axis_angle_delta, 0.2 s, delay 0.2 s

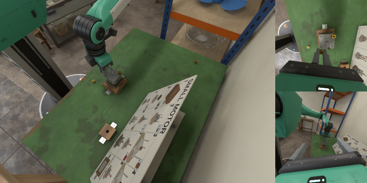R 323 -309 329, 14 99 -7, 90 -10 42, 110. L 463 70 121, -1 0 -100, 97 -26 -1, 12. Base. Camera 795 -177 617, -27 42 -87, 84 54 0

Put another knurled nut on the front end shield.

right position: 0.0 0.0 0.0
left position: 0.0 0.1 -0.4; rotation: 0.09 -0.06 0.99 1.1; gripper: 0.0
base: 0.0 0.0 0.0
